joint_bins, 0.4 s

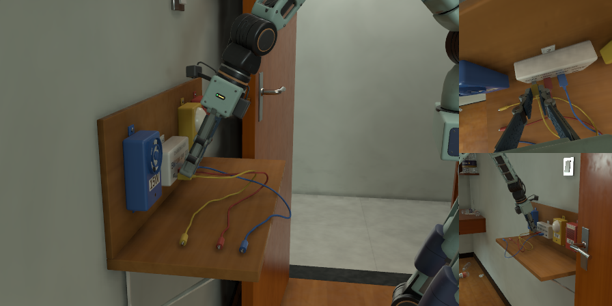R joints -24 39 12 100 -36 19 55, 571 329 100, 41 18 -90, 18 -98 -11, 17. Torso joints 405. Camera 204 1205 368, 30 -92 -25, -95 -31 0

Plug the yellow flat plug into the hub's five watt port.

132 133 131 120 130 132 123 0 128
